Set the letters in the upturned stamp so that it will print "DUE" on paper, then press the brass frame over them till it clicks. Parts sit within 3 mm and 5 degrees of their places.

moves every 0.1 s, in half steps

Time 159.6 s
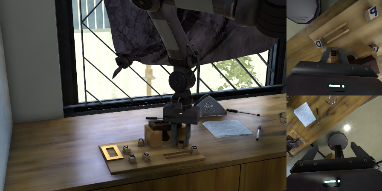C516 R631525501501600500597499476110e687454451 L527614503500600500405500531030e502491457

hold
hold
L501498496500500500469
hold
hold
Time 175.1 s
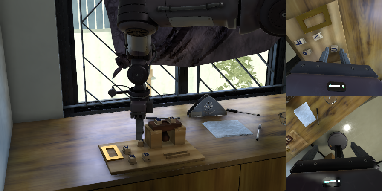C516 R631525501501600500597499476110e687454451 L493610510500600500508500600035e495505444

hold
hold
hold
L502508497
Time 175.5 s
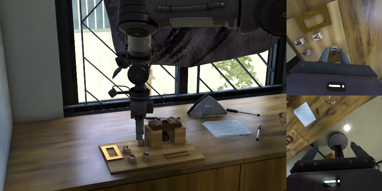C516 R631525501501600500597499476110e687453451 L493610510500600500508500600035e495505444

L502518497500502500500
L502520497
L502514497
L501506496
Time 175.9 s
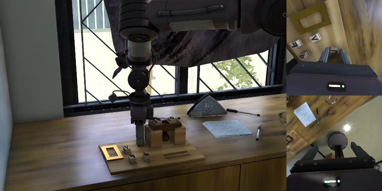C516 R631525501501600500597499476110e687454451 L493614510500600500509500600035e496508444

hold
hold
hold
L502498497500500500464
hold
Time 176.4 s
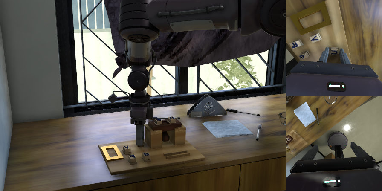C516 R631525501501600500597499476110e687454451 L493614510500600500509500600035e496509444

hold
hold
hold
hold
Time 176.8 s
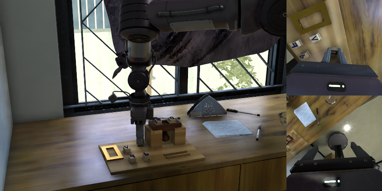C516 R631525501501600500597499476110e687454451 L493614510500600500509500600022e496509444

L502490497
L499480497
L498470496501512503500
L496464495499536504500
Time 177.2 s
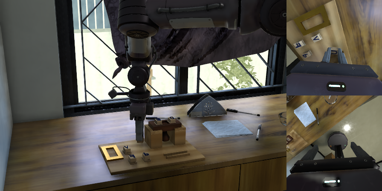C516 R631525501501600500597499476110e687454451 L493610510499600500516500599022e495506444

L494460494499560504500
L496458495498576506500
L496458495497584508500
L497458498500586507500
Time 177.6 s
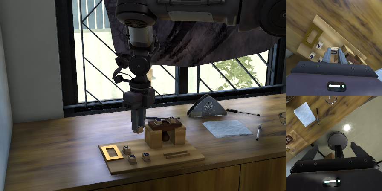C516 R631525501501600500597499476110e687454451 L491601509494600500569504573022e495500442

L503460499503586507500
L513464502503588507500e499470487
L522466503504588508500e501472488
L528470505506588506500e502468487
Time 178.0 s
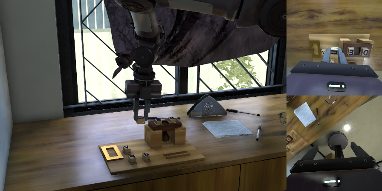C516 R631525501501600500597499476110e687454451 L495593511491599508599507514022e495491439

L532476507507588504500
L536480507507586504500
L540482508508586503500
L542486506507588500500
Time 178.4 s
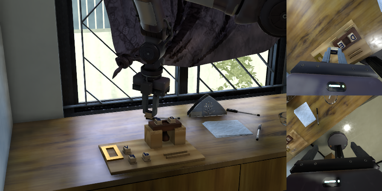C516 R631525501501600500597499476110e687454451 L503590513498598518586511449022e496483436

L542490506507584500500
L543492507508578498500
L542494506507570497500
L538498504504560498500
